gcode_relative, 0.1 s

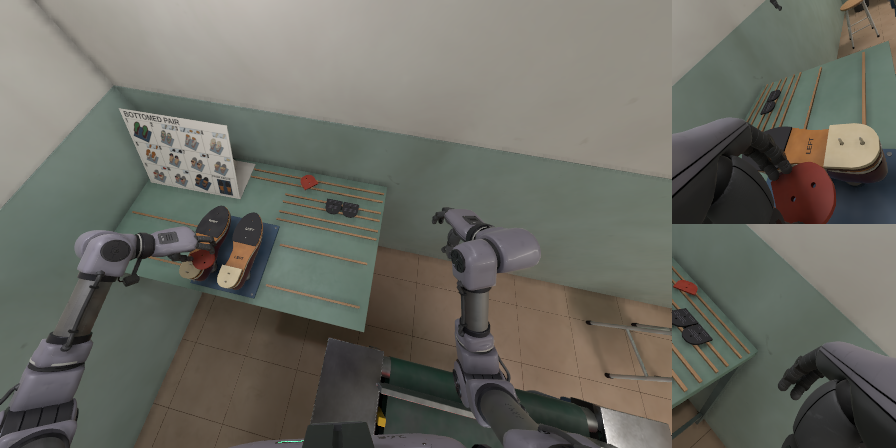R 430 -310 1057, 0 0 -100, 100 0 0, 71, tips 15 4 125, 24 89 125, 5 89 125, -11 40 66, -27 38 59. L 420 409 983, 1 1 -100, -44 90 0, 50, tips 14 -17 124, 23 -80 125, 5 -83 125, -12 -43 55, -28 -40 50. Base. Camera 218 -2 1652, 39 -2 -92, -4 -100 0

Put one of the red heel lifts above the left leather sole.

T2 G91 G1 X-8.6 Y-13.2 Z1.1 A0.0 B0.2 C-6.8 S34.6
